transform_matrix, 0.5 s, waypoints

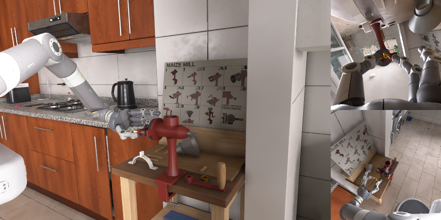R 633 61 143, 6 -98 -20, 94 -1 34, 32, tips 0 -28 175, 30 94 176, 0 27 178, -30 95 176. Base. Camera 10 -628 389, 73 66 -18, 66 -75 -4
matrix: 0.334 0.941 0.059 0.633 0.207 -0.012 -0.978 0.061 -0.919 0.339 -0.199 0.143; gripper: 0.032; thumb: 0.000 -0.028 0.175; index: 0.030 0.094 0.176; middle: 0.000 0.027 0.178; ring: -0.030 0.095 0.176
base: 0.000 0.000 0.000

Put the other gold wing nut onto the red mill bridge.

matrix: 0.603 0.798 -0.002 0.645 -0.023 0.015 -1.000 0.053 -0.798 0.602 0.027 0.157; gripper: 0.018; thumb: 0.000 -0.009 0.168; middle: 0.000 -0.004 0.166; ring: -0.030 0.096 0.176
